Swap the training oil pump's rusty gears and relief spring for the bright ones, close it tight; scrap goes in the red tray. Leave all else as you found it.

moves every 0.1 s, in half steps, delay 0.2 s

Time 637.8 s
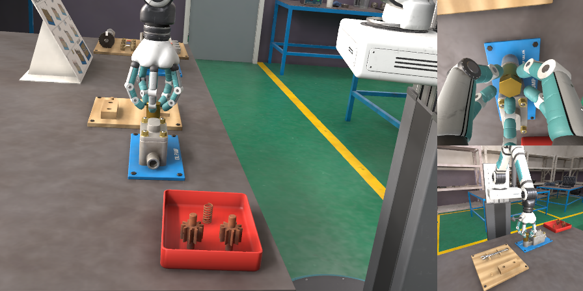C520 R468580539500600500570500429042t500471647i527491647m517524646r483524646l473491646e533439540

R503498501498452501500
hold
R502498504
hold
Rt500503500i497501500m499499500r501499500l502501500
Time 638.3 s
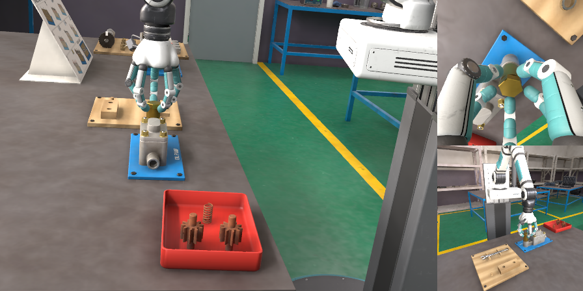C520 R468580539500600500598500481042t500471647i527491647m517524646r483524646l473491646e534439540

Rt500505500i495502500m498497500r502497500l504501500
R503498501500502500500t500505500
Rt500505500i495502500m498497500r502497500l504501500
R503498501500518500500t500505500i495502500m498497500r503497500l504501500
R501498502500558500500t500501500i495502500m498497501l504501501
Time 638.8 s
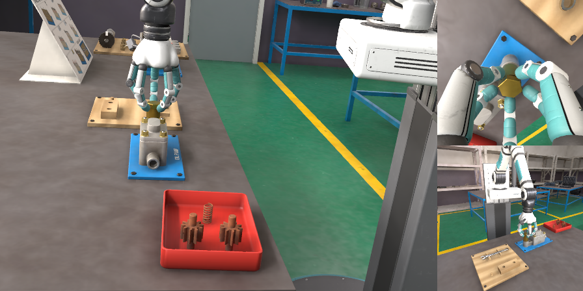C520 R468580539500600500598500480037t500475647i524492647m516522646r484522646l475492646e533439540

R503498501500592500500i499500499m498497500r503497500l504502500
R503498501500602500500m497496500r499500500l505502500
R503498501500604500500t500503499i495503498m497497498r502497499l505502498
R501498502500604500500t500516492i478509488m487484489r512483489l521507488
R501498502500604500500t500526484i465513475m478473476r520472477l534511474
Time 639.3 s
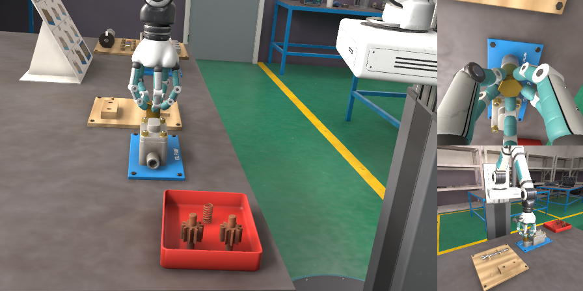C520 R468580539500600500571500429031t500477647i521492647m515518647r486520647l479493647e534439540

R503498501500602500500t500529480i460514466m475468468r523468469l540512466
R502498499500602500500
R502496499500604500500i462514467
R502496499500604500500m474470470r523470471l538511468
R500496500500604500500
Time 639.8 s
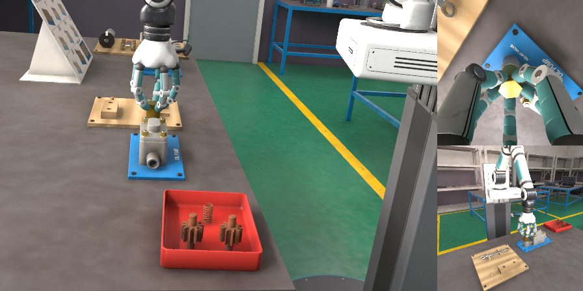C520 R468580539500600500481500402025t500481645i518492646m515516646r487517645l481494646e533439540

R500496500500604500500
R500496500501604502500
R500496500501602502500
R500496500498602501500
R500496500498604501500
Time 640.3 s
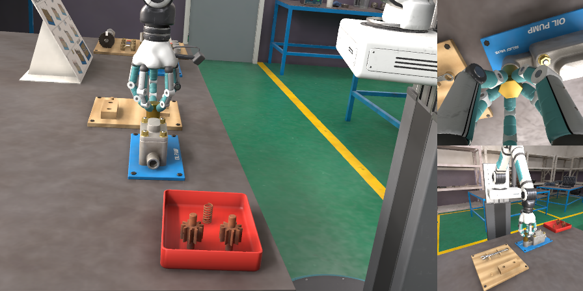C520 R468580539500600500408500461025t500481645i518493646m514516646r487517645l481494646e533439540

R501496502500604500500
R501496502500604500500
R501496502500604500500m473471470r524470471
R501496502501604502500
R501496502501602502500
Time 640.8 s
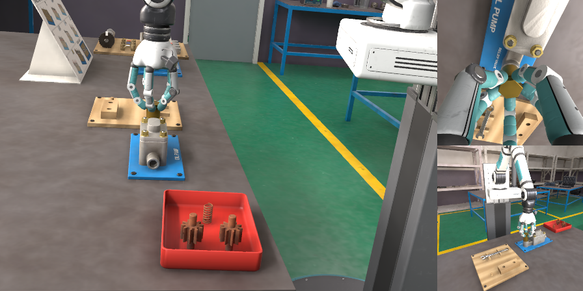C520 R468581539500600500416500554025t500481645i518493646m514516646r487517645l481495646e533439540

R501496502500602500500
R501496502500604500500
R501496502500604500500
R501496502500604500500
R503496501500604500500
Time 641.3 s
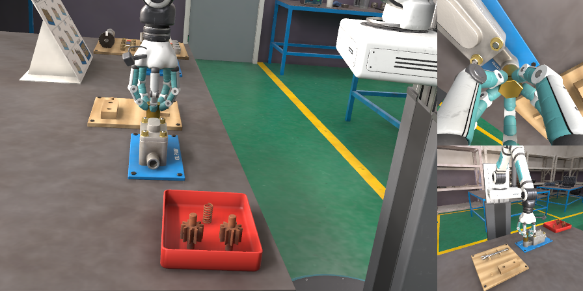C520 R468581539500600500488500599025t500481645i518493646m514516646r487517645l481494646e533439540

R503496501500604500500
R503496503500602500500
R503496503500602500500
R503496501500580500500t500526482i462515466r525471470
R503496501500540500500
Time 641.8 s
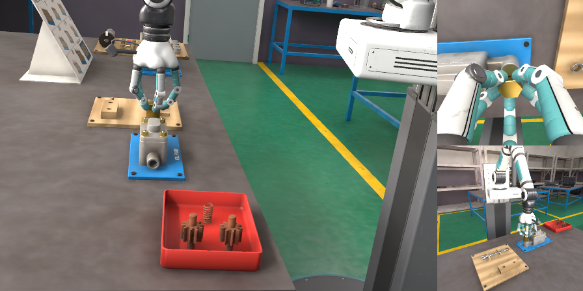C520 R468581539500600500582500558025t500481645i518493646m514516646r487517645l481494646e533439540

Rt500524485i464514470m474474473r524473474l536510472
Rt500519489i470512477m477480480r520478481l529508479
Rt500518489i470512478m477480481r520479482l529508480
Rt500510495i484507491m488489492r511489492l516504492
Rt500501500i499500500m500499500r500499500l501500500
R503496501500498500500t500499500i500499500m500499500r500500499l500500499
Ri500500499m500500499r500500499l500500499
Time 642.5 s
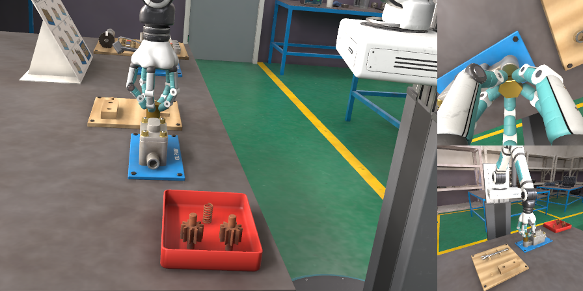C520 R468581539500600500597500525026t500481645i518493646m514517646r487518646l481494646e533439540

R503498501500498500500t500500499i500500499m500500499r500500499l500500499
Rt500500499i500500499
R503498501498474501500t500496499i504499499m502503499r498504500l496499499
R503498501498434501500t500493500i507498500m502506500r497506501l493498500
R503498501500406500500t500493501i508498500r496507501l492497500
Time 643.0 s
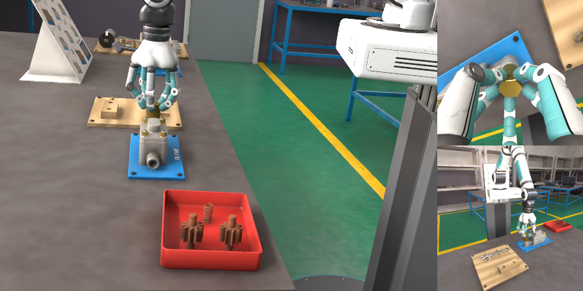C520 R468580539500600500597500526031t500478646i521492647m516518646r485519646l479494647e533439540

R501498502500396500500t500496501i504499501m500503501r498503501l496498501
R501498502500394500500r500500501
R502498504500396500500i500501500r501498500
R503498503498396501500
R503498501498396501500
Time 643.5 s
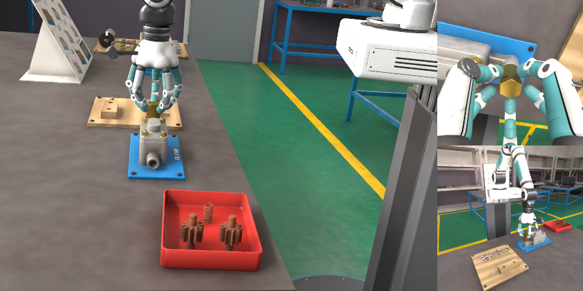C520 R468580539500600500547500588043t500471646i528490647m517523646r482525647l472491647e533439540

R503498501500396500500
R503498501500394500500
R501498502500394500500
R501498502500396500500
R503498501500396500500
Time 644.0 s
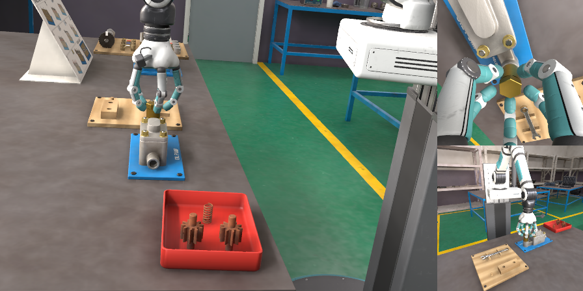C520 R468580539500600500452500588042t500471646i528491646m517523647r483523647l472491647e533439540

R503498501500396500500
R501498502500396500500
R501498502498396501500
R503498501498396501500
R503498501500396500500
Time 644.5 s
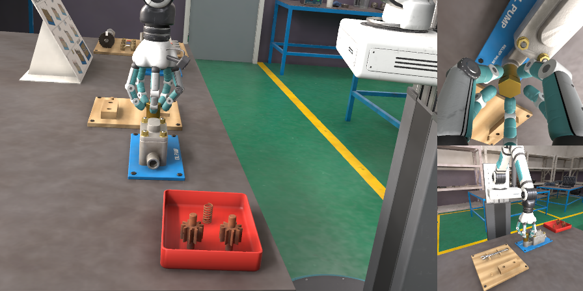C520 R468580539500600500400500508042t500471646i528491646m517523647r483523647l472491647e533439540

R503498501500394500500
R503498501500394500500
R502498504500396500500
R501498502500396500500
R503498501501420502500
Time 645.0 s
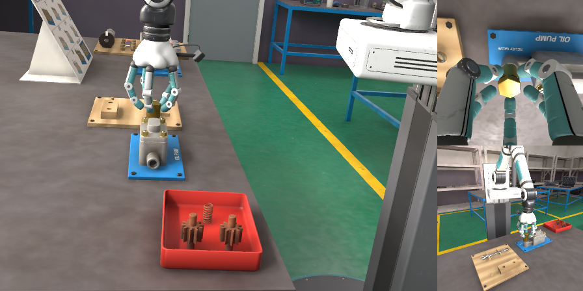C520 R468580539500600500439500421042t500471646i528491646m517523647r483523647l472491647e533439540

R503498501501460502500
hold
hold
Rt500501500i499500500m499499500r501499500l502501500
R503498501500502500500t500504500i496501500m497496500r503496500l505502500
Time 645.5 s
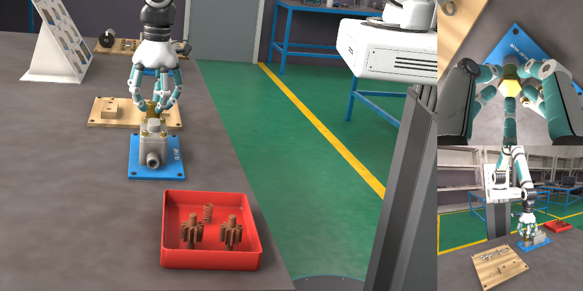C520 R468580539500600500491500400042t500471646i528491646m517523647r483523647l472491647e533439540

Rl505502500
R501498502500510500500t500504500i496501500m497496500r503496500l505502500
R501498502500546500500t500504500i496501500m497496500r503496500l506502500
R503498501498584501500t500504500i496501500m497496500r503496500l506502500
R503498501498600501500t500504501i496502500m499500500r503496500l506502500
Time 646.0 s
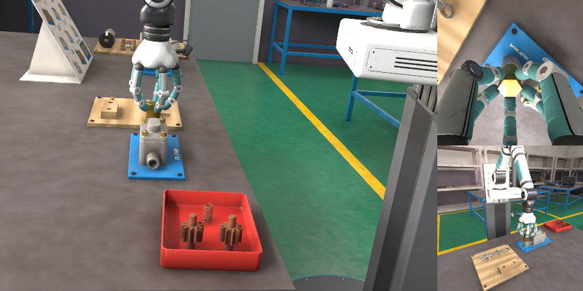C520 R468580539500600500483500401033t500475646i524492646m514519647r486520647l477493647e533439540

R503498503500604500500t500501500i499501500m498499499r501499500l503500499
R503498501500604500500t500510494i485506492m489486491r509487491l517505490
R503500501500602500500t500521487i471510480m479473478r518474479l531509478
R503498501500602500500t500529479i461513467m474465465r524466466l541512464
R503496501500604500500t500528481i463513469m475466467r523468468l540511466
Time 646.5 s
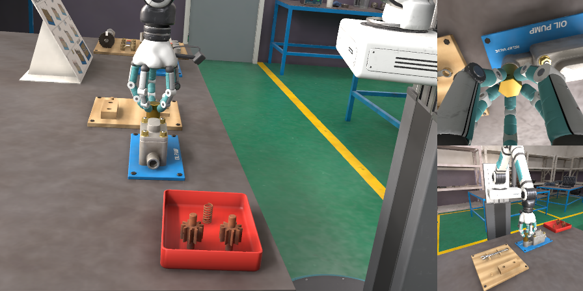C520 R468580539500600500410500456027t500479646i521493646m514518647r488517647l480495647e533439540

R503496501498604501500t500527481l539511467
R502496499498604501500i464514470r522469469
R502496499500604500500
R502496499500602500500
R500496500500602500500
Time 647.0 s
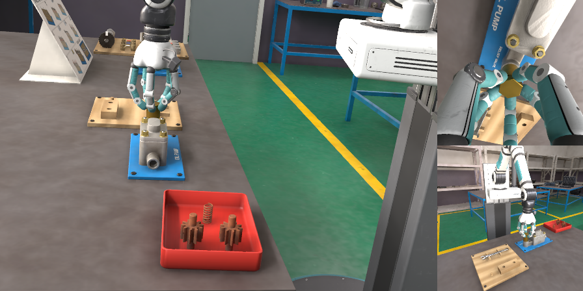C520 R468581539500600500409500541025t500480645i520492645m512518646r489516646l481495646e533439540

R500496500500604500500
R500496500498604501500
R500496500498604501500t500526482i464516470m477466467l539509468
R500494500500588500500
R498494501500548500500i465519469m473468468r517466471l538504470
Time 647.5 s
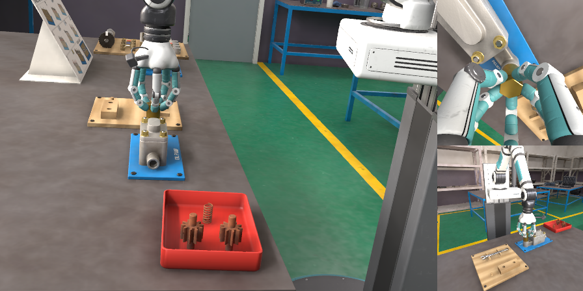C520 R469581539500600500491500600025t500480645i520490645m515516646r491517645l482497646e533439540

Ri465521469l537502470
Ri465523469m469470468r513465472l537500471
hold
R496494502501512502500i465525469m469471468r512464472l537499471
R496494502501534502500l537498471
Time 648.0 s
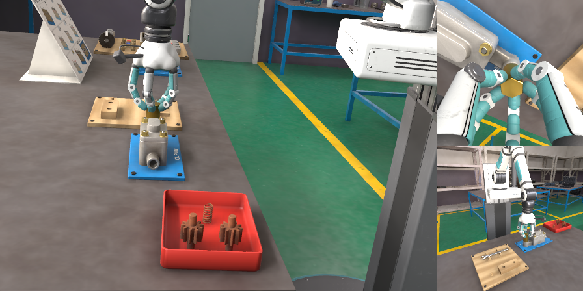C520 R469581539500600500521500598025t500480645i520488646m518515646r494518645l483499645e533439540

R496494502500544500500t501526482i466526468m468471467r511464471l537496471
R494494502500530500500t501527482i466529468m466473467r508463472l536494472
Rt501527482i467531467m463474467r505462472l536491473
Rt501527482i467533467m462475467r504461472l536489473
Rt501527482l536488473
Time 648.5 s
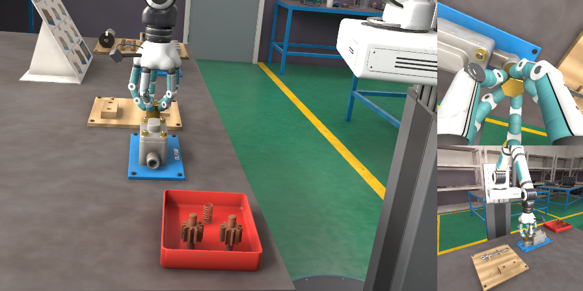C520 R469581538500600500540500592026t500480645i519485646m521512646r498519644l485501644e533439540

Rt501517490i472521478m474480481r503473484l525494484
Rt500503498i496505498m495497498r501495498l505499498
Rt500499500i500500501m500500501r500501500l499500500
Ri500501500m500501500
Rt500501499i501501500r500500499l501499499
Rt500501499i502501500m501501499r500499499l502498499
Rt500498499i505500500m503503500r499501499l500496499
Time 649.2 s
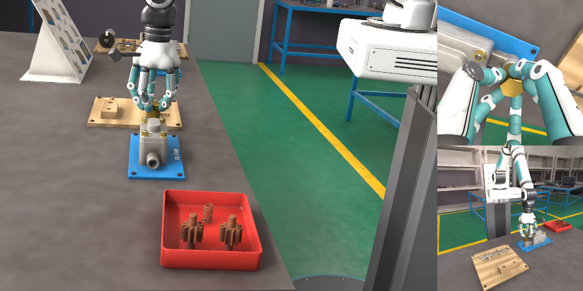C520 R469581539500600500542500591031t500477646i520484646m522513647r496521645l481502646e533439540

Rt500492500i510501500m501509500r491506500l491493499
Rt500487500i511502500m500512500r487510500l486487499
Rt500490501i508504500m498510500r486506501l484488499
Rt500496501m498507500r491502501l492492501
Rl498498502
